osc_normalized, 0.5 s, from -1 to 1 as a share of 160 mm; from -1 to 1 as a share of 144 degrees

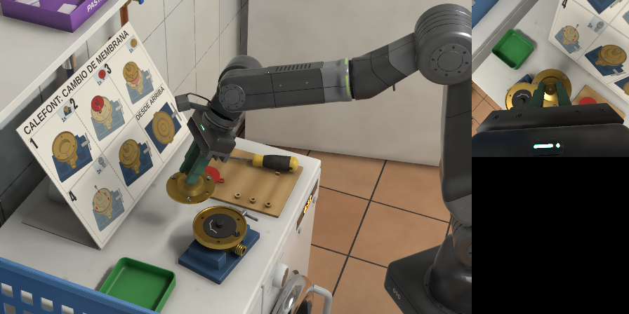R 550 -307 150, 48 -1 -87, -4 -100 0, 23. Camera 923 725 1152, -31 -68 -66, -91 40 1

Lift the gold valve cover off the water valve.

[0.062, -0.220, -0.415, 0.002, 0.001, 0.004, 1.00]
